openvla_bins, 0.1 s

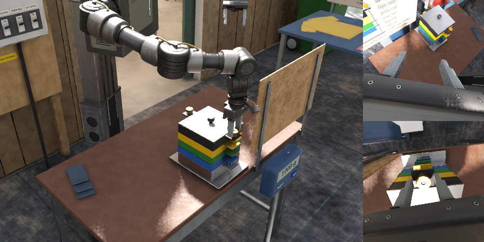R 199 36 1439, -1 83 55, -60 44 -67, 45. L 237 -437 1697, -6 98 -19, -100 -5 6, 71. Base. Camera 1049, 1 -83 -55

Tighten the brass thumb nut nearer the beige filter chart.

128 128 128 128 109 116 103 128 128 128 128 128 128 165 128 128 128
